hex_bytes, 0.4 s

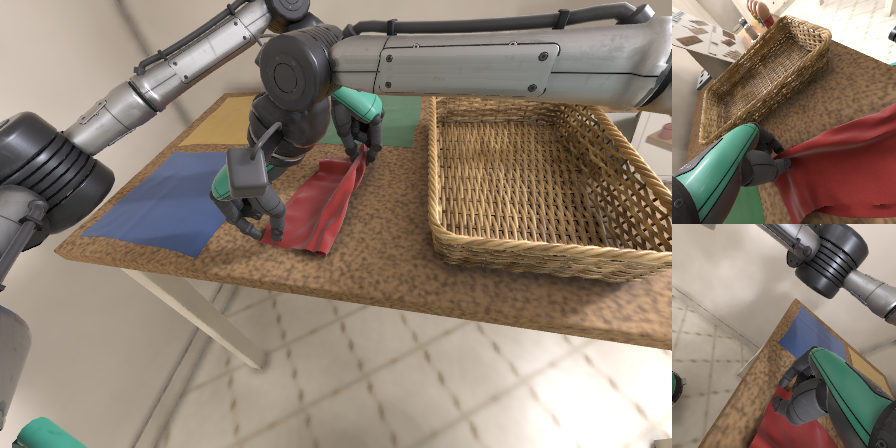R -135 266 239, 0 100 -1, -98 0 22, 6, tips 15 32 124, 15 62 126, 6 44 74, -10 40 66, -21 39 59. L -8 266 393, -17 99 4, -96 -17 21, 0, tips 16 -53 122, 15 -69 125, 6 -46 64, -10 -43 56, -22 -42 51. Base. Head 22 28. Camera 1096, -10 74 67, 99 14 0

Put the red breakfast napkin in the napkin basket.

7C8758752800800800B0A8027137FE7F78DF800800800800800800800800800800800800800800800800FFF800800800800800800800800800800800800800800800800800800800800
